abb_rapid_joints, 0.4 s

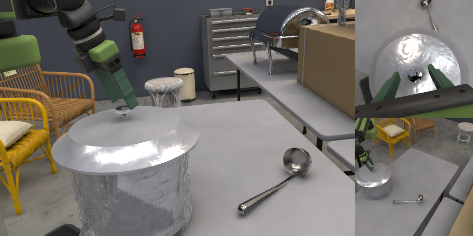R joints 97 21 21 -88 -86, 77 -555 1061, 36 -7 -93, -20 -98 0, 70. Torso joints 799. Camera -419 -1166 1287, 70 63 -34, 65 -76 -8
MoveAbsJ [96.8,20.6,21.3,-88.4,-85.7], vmax, fine, tool0;
g_MoveTo 70.0;
Set_torso [799.4];

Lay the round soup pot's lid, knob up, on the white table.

MoveAbsJ [96.9,20.8,21.3,-88.4,-85.8], vmax, fine, tool0;
Set_torso [774.9];
